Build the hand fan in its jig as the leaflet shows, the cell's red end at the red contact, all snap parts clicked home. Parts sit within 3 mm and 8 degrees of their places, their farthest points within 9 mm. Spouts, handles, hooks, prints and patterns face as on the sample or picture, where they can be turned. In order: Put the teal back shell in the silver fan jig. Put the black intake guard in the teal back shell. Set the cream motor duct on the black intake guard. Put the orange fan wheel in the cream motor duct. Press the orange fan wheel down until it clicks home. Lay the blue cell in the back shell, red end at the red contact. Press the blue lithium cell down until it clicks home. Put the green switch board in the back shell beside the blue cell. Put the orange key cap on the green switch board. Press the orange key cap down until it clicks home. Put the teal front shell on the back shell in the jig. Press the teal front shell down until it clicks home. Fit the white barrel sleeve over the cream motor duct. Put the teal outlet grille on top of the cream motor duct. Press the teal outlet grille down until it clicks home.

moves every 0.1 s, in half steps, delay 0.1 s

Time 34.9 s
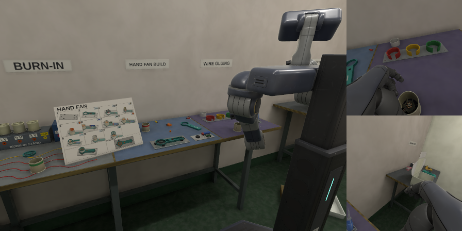C520 R697555559492585552572469563096t515488623i521606624m504606625r487607622l472604602e731573486 L616617560534591525560500420056t515502625i515405626m506456574r490460566l478461559e601607457

L496500499500538500500
L496498499500536500500
L496498500500536500500
L497498501501536498500
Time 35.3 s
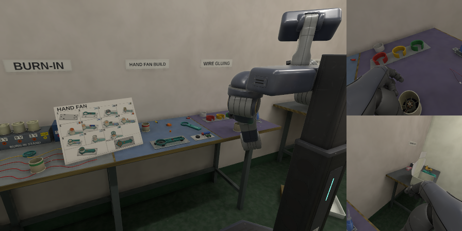C520 R697555559492585552572469563096t515488623i521606624m504606625r487607622l472604602e731573486 L616617560540591514535500406056t515502625i515405626m506456574r490460566l478461559e597608458

L498498499501532498500
L499498497502522501500
L499500497500514500500
L499500497500508500500
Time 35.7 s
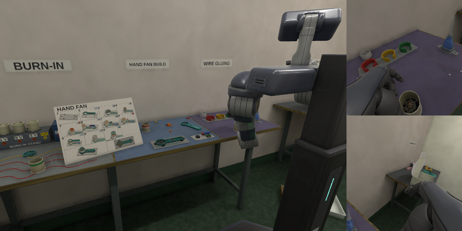C520 R697555559492585551572469563096t515488623i521606624m504606625r487607622l472604602e731573486 L615617560542591506515500401056t515502625i515405626m506456574r490460566l478461559e595607461

hold
hold
L501512498t500497500i500504500
L503528497500498500500t500496500
